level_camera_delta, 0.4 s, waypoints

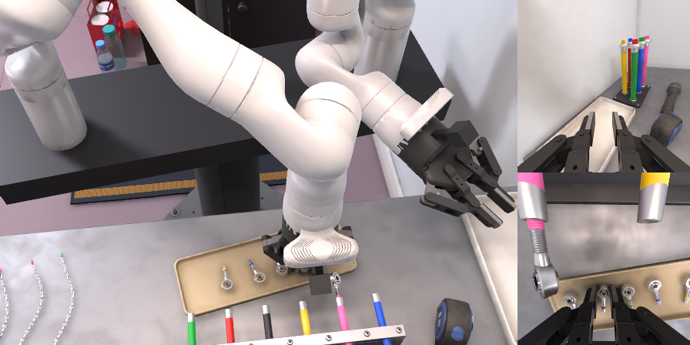R 64 759 367, 0 100 0, -99 0 -12, 17. L 315 653 398, 70 26 -67, -71 14 -69, 25. Camera 1609, -1 82 57, 100 1 0

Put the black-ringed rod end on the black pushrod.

R499482501500514502493 L500500500
